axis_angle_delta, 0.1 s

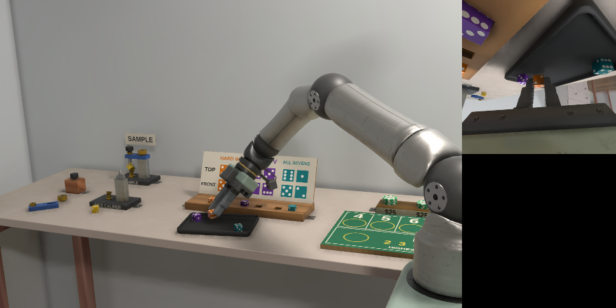R 669 -349 840, 51 47 -72, -75 65 -10, 17. Base. Camera -42 1052 1374, 41 -88 -24, -91 -41 -5

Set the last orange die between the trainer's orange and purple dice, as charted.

position: 0.0 -0.1 -0.3; rotation: 0.72 0.45 -0.53 6.6; gripper: 0.0
base: 0.0 0.0 0.0
